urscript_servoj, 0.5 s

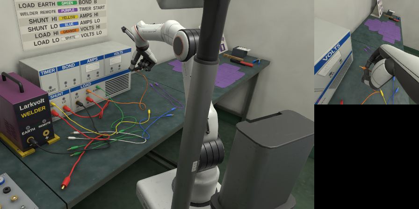R joints 2 19 84 -38 58 67, 762 -55 187, 26 29 -92, 41 -90 -17, 0, tips 25 53 154, 27 78 156, 9 65 88, -15 62 79, -32 59 72. Torso joints 410. Base. Camera -440 486 717, 75 -44 -49, -47 -88 8
servoj([0.0334, 0.3339, 1.4728, -0.6592, 1.0111, 1.1746])
rq_move(255)
set_thumb([0.025, 0.053, 0.154])
set_index([0.027, 0.078, 0.156])
set_middle([0.009, 0.065, 0.088])
set_ring([-0.015, 0.062, 0.079])
set_little([-0.032, 0.059, 0.072])
set_torso([0.410])
set_base([0.000, 0.000, 0.0000])

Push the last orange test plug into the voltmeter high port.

servoj([0.0291, 0.3529, 1.4704, -0.6589, 0.9946, 1.1919])
rq_move(254)
set_thumb([0.027, 0.065, 0.148])
set_index([0.028, 0.067, 0.150])
set_middle([0.009, 0.065, 0.087])
set_little([-0.031, 0.060, 0.071])
set_base([0.000, 0.000, -0.0002])
